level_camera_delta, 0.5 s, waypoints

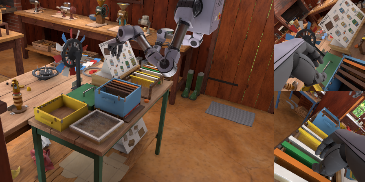R 215 761 2058, -5 99 -10, -46 -11 -88, 22, tips 15 29 125, 22 65 125, 5 65 125, -11 40 66, -27 38 59. L -89 555 1558, -5 100 8, 55 10 -83, 23, tips 15 -28 124, 22 -66 125, 5 -66 125, -11 -40 66, -27 -38 59. Base. Camera 962, 4 46 89, 100 -8 0

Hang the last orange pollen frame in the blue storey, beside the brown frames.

R504559504500500500501t500500499i500500500m500500500r500500500l500500500 L500500500500500500501t500500500i500500500r500499499l500500500 B500500500
